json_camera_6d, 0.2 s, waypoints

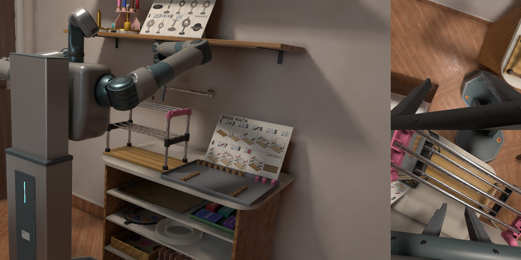R -204 -171 1904, -9 97 22, -97 -13 20, 46. L -730 -166 2013, -8 97 22, 99 11 -11, 128. Base. Camera 602, 8 -97 -22
{"right": {"position": [-0.204, -0.171, 1.904], "rotation": [-0.219, 0.196, -0.956, -0.972, -0.135, 0.195], "gripper": 0.046}, "left": {"position": [-0.730, -0.166, 2.013], "rotation": [0.128, -0.205, 0.970, 0.988, 0.110, -0.107], "gripper": 0.128}, "base": [0.000, 0.000, 0.000]}

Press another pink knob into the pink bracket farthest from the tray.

{"right": {"position": [-0.140, -0.160, 1.876], "rotation": [-0.090, 0.210, -0.973, -0.993, -0.099, 0.071], "gripper": 0.046}, "left": {"position": [-0.730, -0.166, 2.012], "rotation": [0.133, -0.206, 0.970, 0.987, 0.113, -0.111], "gripper": 0.128}, "base": [0.000, 0.000, 0.000]}
